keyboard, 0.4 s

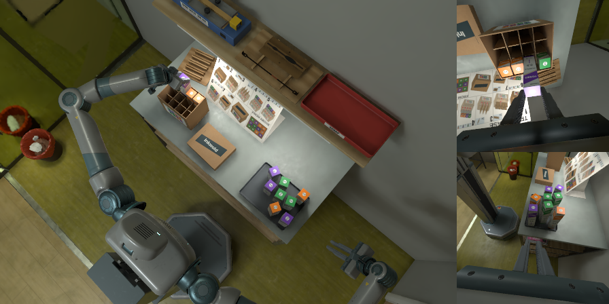R 350 1460 17, -44 82 37, 65 0 76, 16. L -288 1436 791, 27 86 44, -76 -9 64, 41. Base. Camera 1723, -5 96 28, 100 5 0

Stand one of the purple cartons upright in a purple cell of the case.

L> a10 f24 w7 k2 l2 x3
